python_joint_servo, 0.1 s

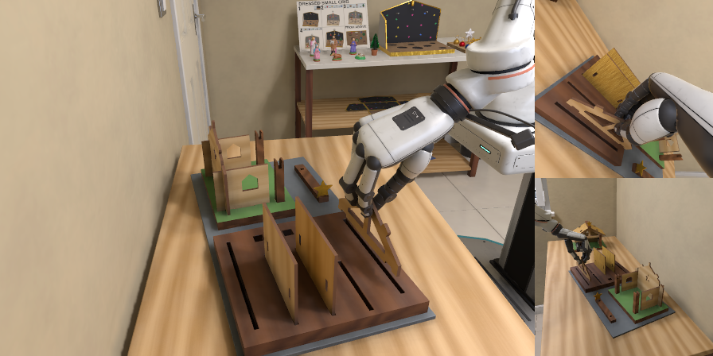R joints -49 27 100 -76 50 66, 588 393 136, 16 -26 -95, 98 18 12, 1, tips 21 55 176, 34 77 178, 9 77 178, -14 60 80, -31 60 72. Torso joints 482. Base. Camera 832 994 533, -10 -87 -48, -99 13 -4
arm.servo_j([-0.856, 0.466, 1.748, -1.324, 0.871, 1.144])
arm.gripper.move(0.001)
arm.move_thumb(0.021, 0.055, 0.176)
arm.move_index(0.034, 0.077, 0.178)
arm.move_middle(0.009, 0.077, 0.178)
arm.move_ring(-0.014, 0.060, 0.080)
arm.move_little(-0.031, 0.060, 0.072)
torso.move(0.482)
base.move(0.000, 0.000, 0.000)

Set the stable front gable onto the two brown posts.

arm.servo_j([-0.792, 0.411, 1.779, -1.278, 0.827, 1.076])
arm.gripper.move(0.000)
arm.move_thumb(0.023, 0.069, 0.172)
arm.move_index(0.032, 0.070, 0.175)
arm.move_middle(0.008, 0.070, 0.174)
arm.move_ring(-0.014, 0.062, 0.079)
